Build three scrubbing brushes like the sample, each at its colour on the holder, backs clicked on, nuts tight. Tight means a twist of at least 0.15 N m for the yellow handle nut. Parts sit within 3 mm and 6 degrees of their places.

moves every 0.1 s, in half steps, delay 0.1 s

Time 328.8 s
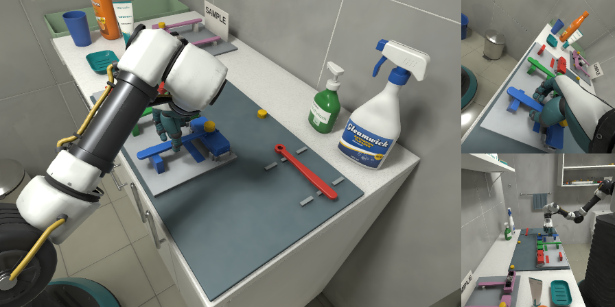C546 R476603359500600500448500585026t515526625i524567626m506568625r490540566l479539560e440579286

R496498500
hold
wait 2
Rt500506500i500494500m500496500
hold
Ri500494500m500495500
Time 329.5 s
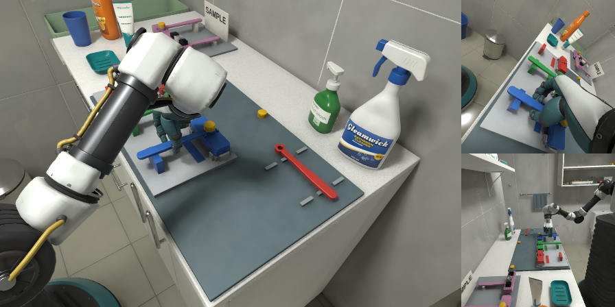C546 R476604359500600500448500585021t515529625i524564626m506566625r490540566l479539560e439579286

Rt500505500i500496500m500495500
Rt500500499i500499499m500495500
Rm500495500
Rt501507498i499495499m500499499
Rt502517496i498491498m500496498r500500498l500500498
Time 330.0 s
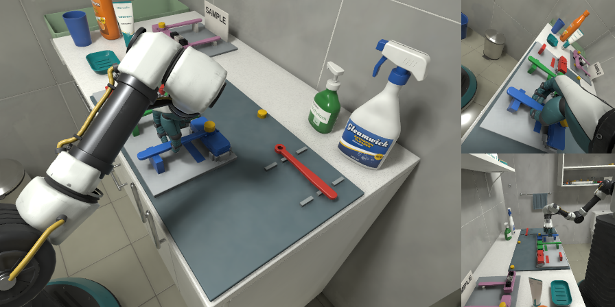C546 R476604359500600500448500585017t515529624i524562625m506560626r490540566l479539560e439579286

Rt503525492i498488497m499493496r500500497l501500497
Ri498488496m499491496
Ri498487496r500500497l501501497
Rt502522492i498487495r500500497
Rl500500498
Rr500500497l500500498
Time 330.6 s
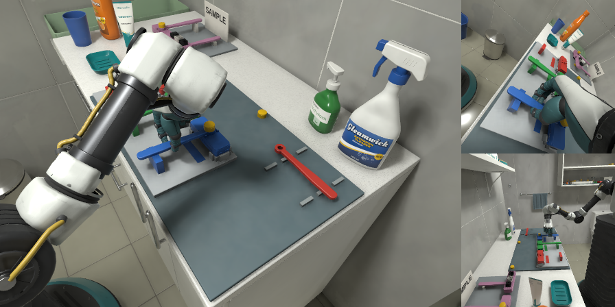C546 R476604359500600500448500585013t515532624i524561626m506560625r490540562l479540556e439579286

hold
Rr500501497l500501498
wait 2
R498500499r500501498l500501498
R498504499500498500500
R500504496500494500500
R502502492500490500500r499502499
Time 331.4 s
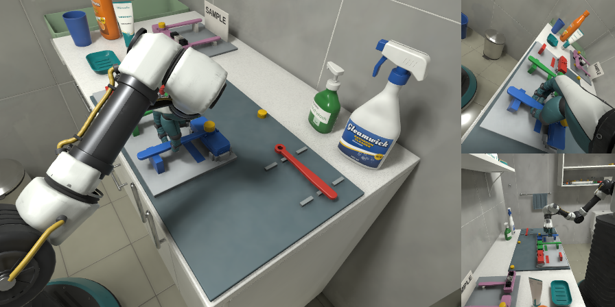C546 R476604359500600500447500585013t515532624i524561626m506560625r490541557l478541551e439579286

R502502492498492499500
hold
hold
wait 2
R500502496500498500500
R500502496500496500500
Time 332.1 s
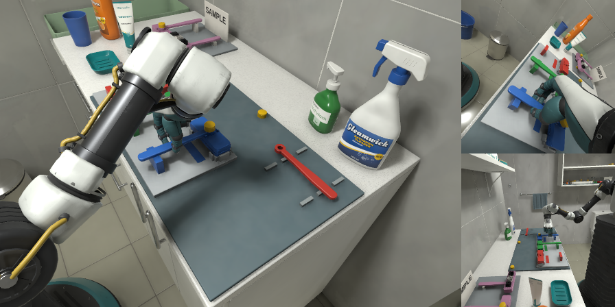C546 R476604358500600500443500582013t515533624i524561626m506560625r490543556l478541551e440578286

hold
R500502496i497485495
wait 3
R501502494498498499500
Rt501521493
R501502494498498499500
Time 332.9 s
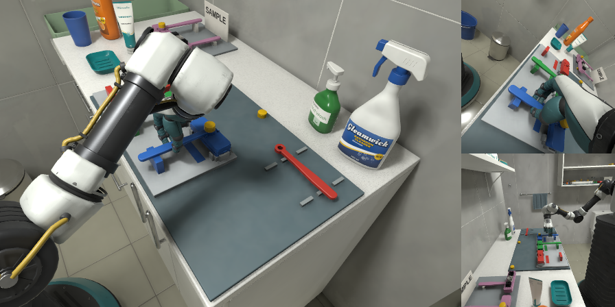C546 R476604358500600501441500581013t515533624i523562626m506560625r490543556l478541551e441578286

hold
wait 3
R499502497
R496500498
hold
hold
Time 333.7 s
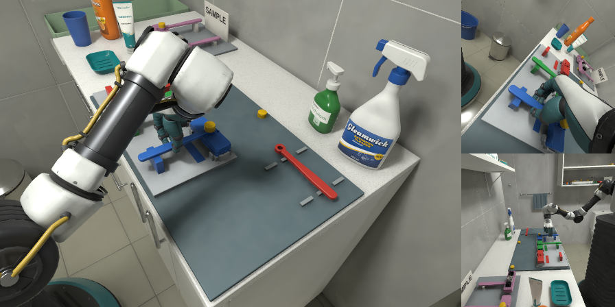C546 R476604358500600500441500581013t515533624i523562626m506560625r490543556l478541551e441578286

R498500499t500516495i499488496m500494497
Rt500505499i500496499m500498499
Rt500499500i500501500m500501500
Rt500497500i499503500m500503500
Rt500495500i499505500m500505500
Rt500492499i500508499m500509500r500498504l500500503
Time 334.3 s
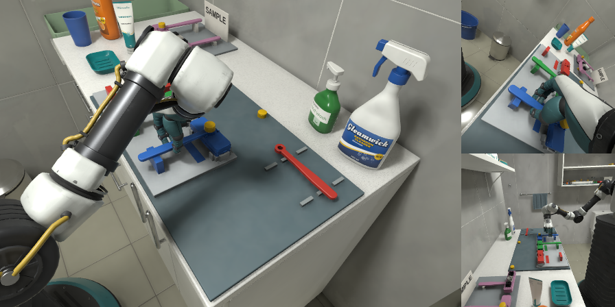C546 R476604358500600500441500581017t515530625i524563626m506562625r490543556l478541551e440578287

Rt500494499m500507500r500499504l500499503
Rt500497500i501503500m500503501r500498507l501498506
Rr500500504l500499504
Ri500499500r500500504l500500503
Ri500499500r500500502l500500502
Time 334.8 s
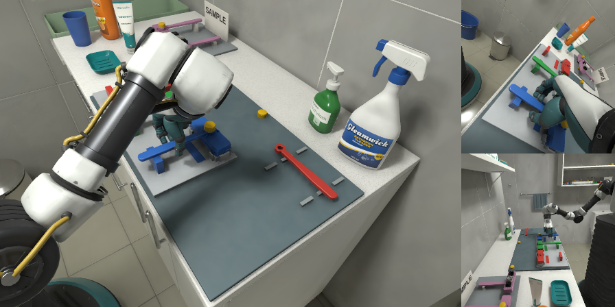C546 R476604358500600500441500581031t515524624i524570626m506569626r490541562l478540556e440578287

Rr500500502
hold
Rr500500501l501500501
R496490498t500498500i500502500m501503500r500499501
R498476499
R510460498500508500500r500499501
R528450498500522500500
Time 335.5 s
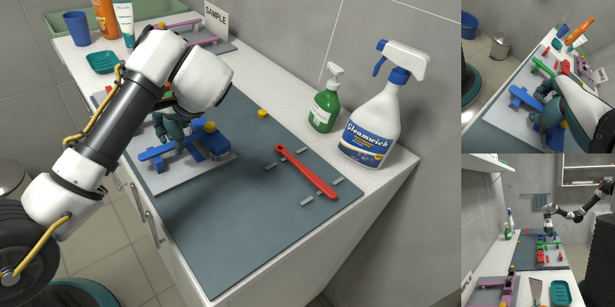C546 R476602358500600500441500581033t515523625i524571626m506571626r490541565l479540559e441578287

R551456496500542500500
R575474492500560500500
R593490492500572500500
R600496491500576500500
R602496492501580498500
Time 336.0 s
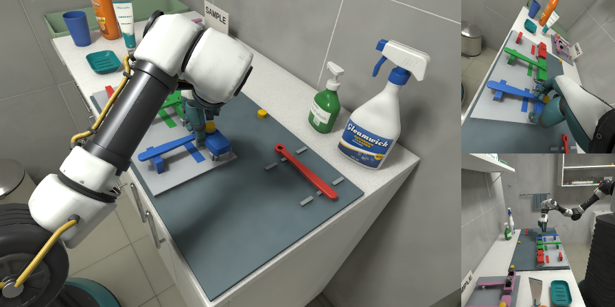C546 R492595357499600499478500597035t515522625i524572626m507572626r490540566l479540559e447573282

R602496492499580497500
R605498491499580497500
R603500490499580497500
R600512491499578497500
R595532493499574497500
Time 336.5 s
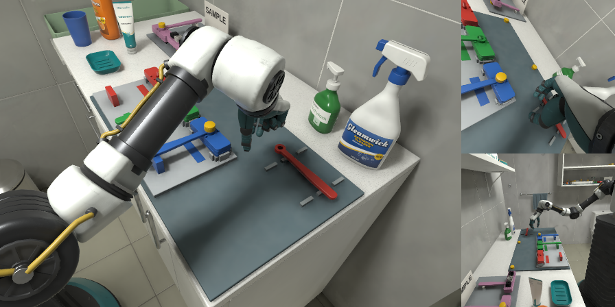C546 R519595354499600500546501589035t515522625i524572626m507572626r490540566l479540559e450570286

R574544494499560497500
R549542495499542497500
R526526497499524497500
R507510499
hold
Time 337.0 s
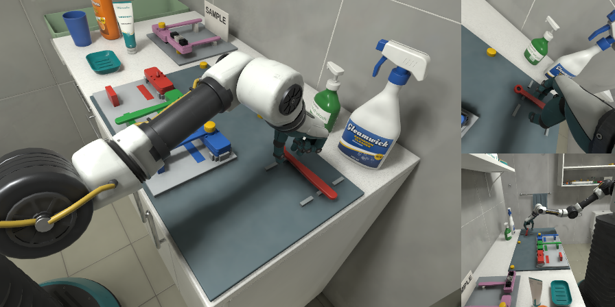C546 R537604353499600500581501558035t515522625i524572626m507572626r490540566l479540559e451565296

hold
hold
B500500501
B503498511
B509495527
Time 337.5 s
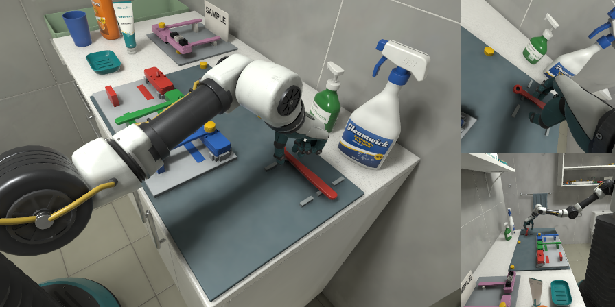C546 R537604353500600500582500558035t515522625i524572626m507572626r490540566l479540559e450566297

B514493544
B517491555
B518490558
B517491553
B513493541
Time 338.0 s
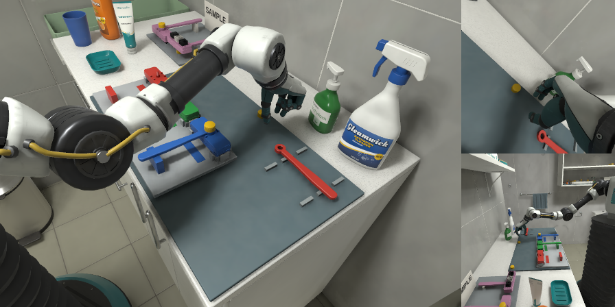C546 R532605391500600500570501572035t515522625i524572626m507572626r490540566l479540559e456565317

B507496523
hold
hold
hold
hold
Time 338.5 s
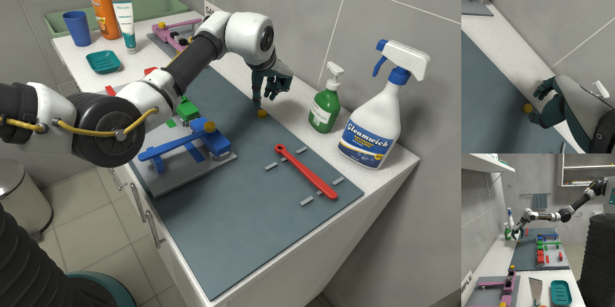C546 R528604402500600500565500576035t515522625i524572626m507572626r490540566l479540559e458566326

hold
hold
hold
hold
hold
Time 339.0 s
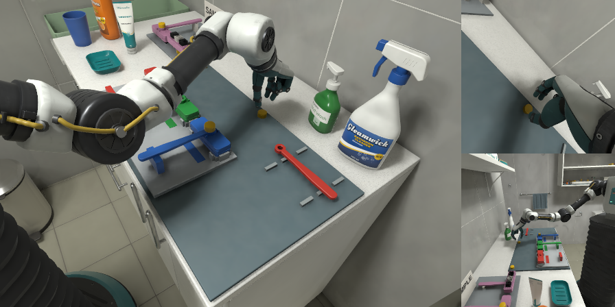C546 R529604403500600500565501576035t515522625i524572626m507572626r490540566l479540559e458565327

hold
R497496496
hold
R497496496
R497496496
hold
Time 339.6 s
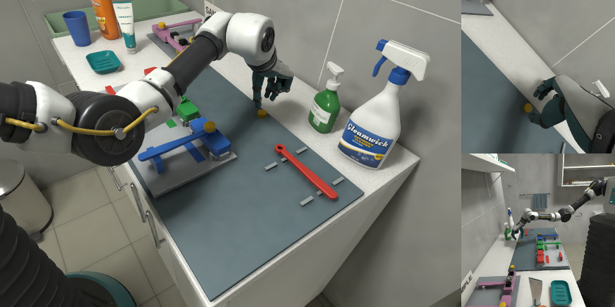C546 R529604402500600500565500576035t515522625i524572626m507572626r490540566l479540559e458566326

hold
hold
R496504498501502498500
R497514496
R495530496
R496536498
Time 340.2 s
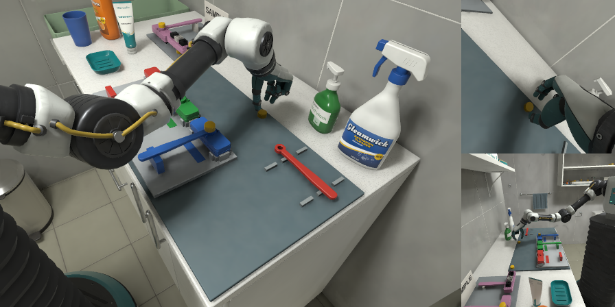C546 R529607401500600500566500575035t515522625i524572626m507572626r490540566l479540559e457567326

R496534498
R497522501
R496510500
hold
hold
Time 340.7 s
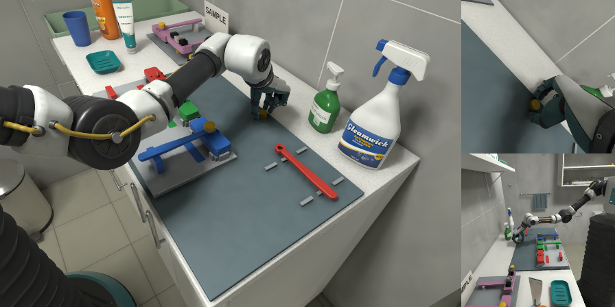C546 R528614402500600500566500575035t515522625i524572626m507572626r490540566l479540559e456567326

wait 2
Rt500507500i500493500m500493500
Rt500513500i500487500m500487500
R498494499t500506500i500495500m500495500
Rt501507498i499496499m499496498r500500499
Rt501513496i499495498m499495497r500500497l500500498
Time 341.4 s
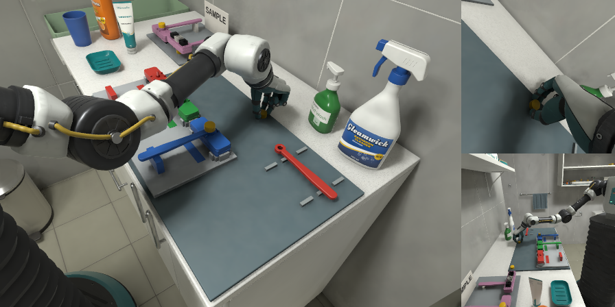C546 R528614402500600500566500575020t515529625i524564626m507564626r490540566l479540559e456568326

Rt502518494i498491497m499492496
Rr500500497l501500497
Ri499491497m500492497r500500497
Rl501501498
Ri499491497r500500497l500500498
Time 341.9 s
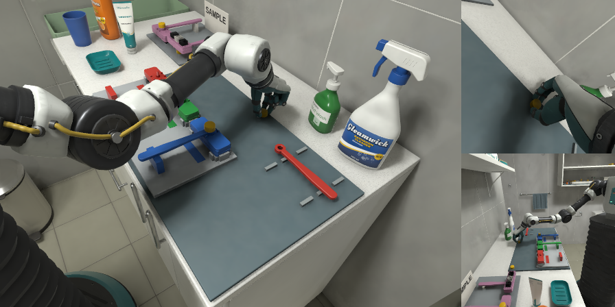C546 R529614402500600500566500575016t515532624i524563625m506563625r490540562l479540556e456567326

Rt501515495l500500498
Rr500501497l500500498
hold
Rr500501498l500501498
R492488498500494500500
R485476499500486500500r500501498l500501498
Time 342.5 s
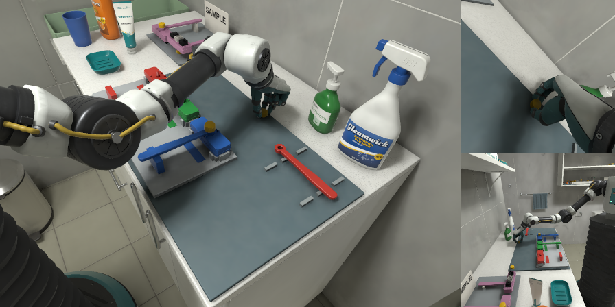C546 R528614402500600500566500575016t515532624i524563625m506563625r490541558l478541552e456567326

R473452500500470500500
R457426501502452501500
R445416502502436501500t500515496r500502499
R436426504500424500500
R431448504500420500500
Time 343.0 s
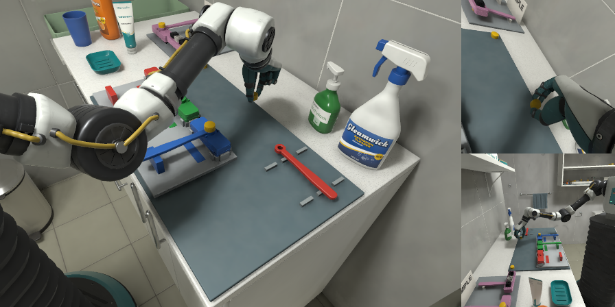C546 R519599402500600501532499595016t515532624i524563625m506563625r490542556l478541551e459568321

R430472506499420502500
R432488507499418502500
R432494507501418503500
R430496506501418503500
R431496504499420502500
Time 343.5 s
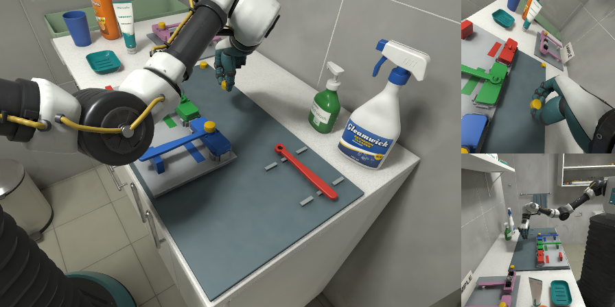C546 R502595404500600500462500593016t514532624i524563625m506563625r490543556l478541551e462563324

R433496505500422500500
R438494503500428500500
R448496501499442502500
R462496501499460502500
R479496498500478500500
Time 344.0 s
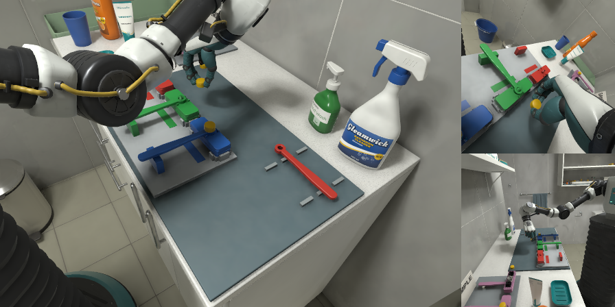C546 R488595406500600500416500554016t514532624i524563625m506563625r490543556l478541551e458556336

R490496497500490500500t502516495m500493498
hold
R498496499
hold
hold
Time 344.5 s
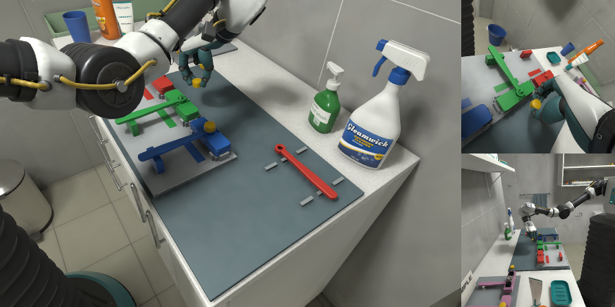C546 R486595406499600500412499548016t514532624i524563625m506563625r490543556l478541551e457555339

B499501500
B493505499
B483512498
B475517498
B476516498
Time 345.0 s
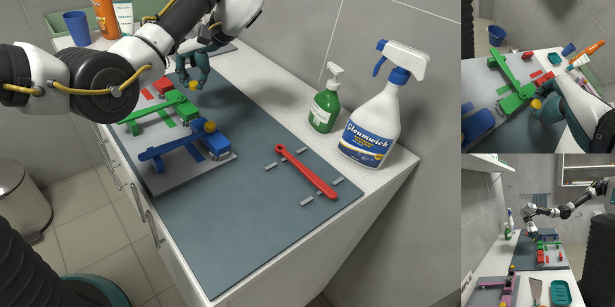C546 R483596403499600499412499548016t514532624i524563625m506563625r490543556l478541551e454555336

B486510499
hold
hold
hold
hold
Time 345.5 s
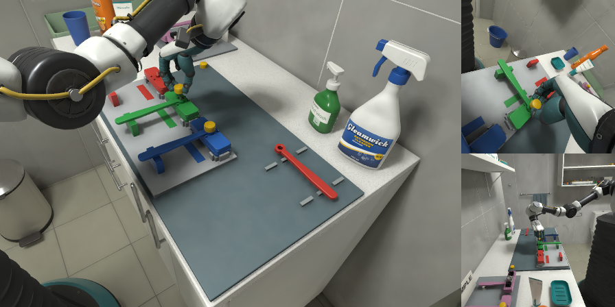C546 R477595398499600500413499549016t514532624i524563625m506563625r490543556l478541551e447554332

hold
hold
hold
hold
Rt503516495
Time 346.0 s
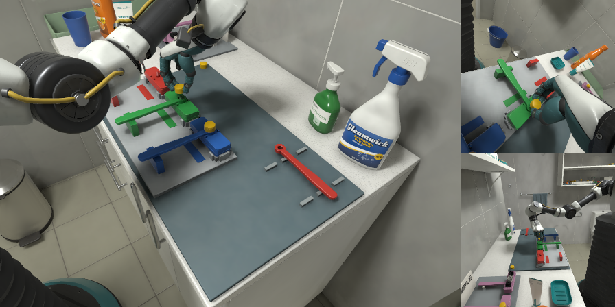C546 R476595398500600500412500548016t514532624i524563625m506563625r490543556l478541551e447555331

hold
R498498499
R496502498
R496504498501500498500
hold
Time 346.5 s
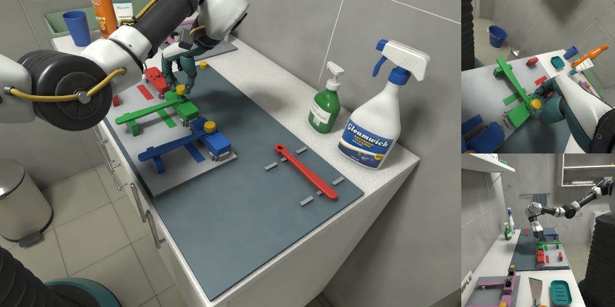C546 R477596398499600500412500548016t515532624i524563625m506563625r490543556l478541551e447555332

hold
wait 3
R496504500
R494510499500502500500
R494514499
R496512498500504500500
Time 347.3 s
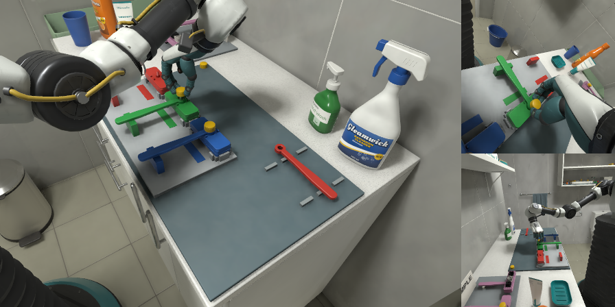C546 R477598399500600500413500549016t515532624i524563625m506563625r490543556l478541551e447555332

R496508498500516500500
R496500498501532498500
R496500498499558497500
R496500498498580499500
R496500498500594500500
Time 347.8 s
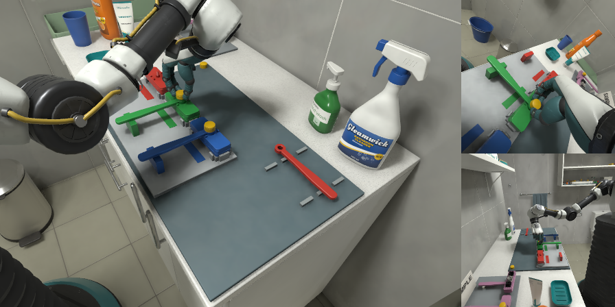C546 R477600399500600500426500568016t515532624i524563625m506563625r490543556l478541551e446563325

R495500497500602500500
R495500497500606500500
R494500499500606500500
R496500500501606498500
R496500500499606497500
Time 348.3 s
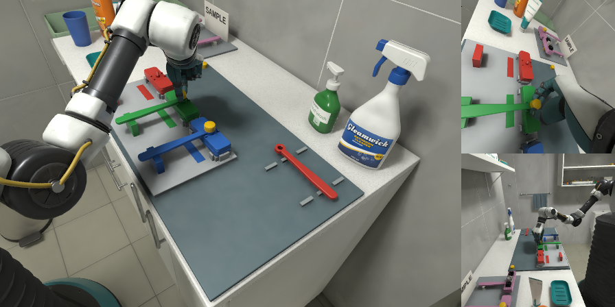C546 R476600399499600500505500600016t515532624i524563625m506563625r490543556l478541551e436578313

R495500502498606499500
R495500502498608499500
R496500503498608499500
R496500503498606499500
R496500503498606499500
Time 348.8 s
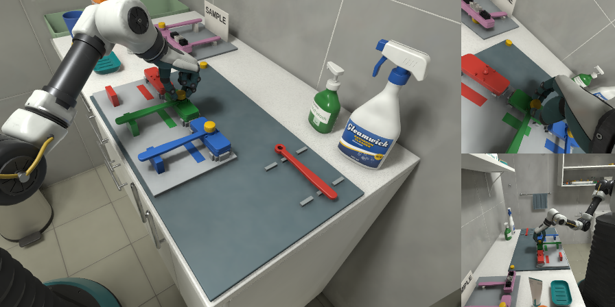C546 R476600399499600500584501555016t515532624i524562625m506563625r490543556l478541551e417582323

R496500503498606499500
R497500501498606499500
R497500501498606499500
R499500502498600499500
R499500502498590499500
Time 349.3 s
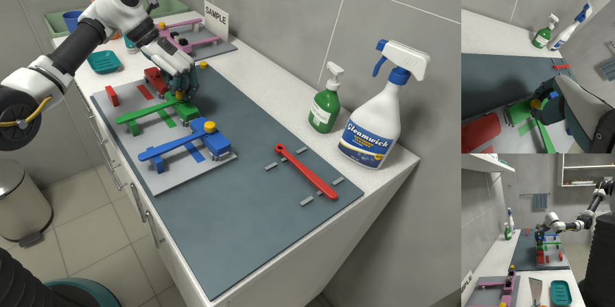C546 R476600399499600500594501465016t514532624i524562625m506563625r490543556l478541551e414569340

R498498499500578500500
R498498499500560500500
R498498499500542500500
hold
hold
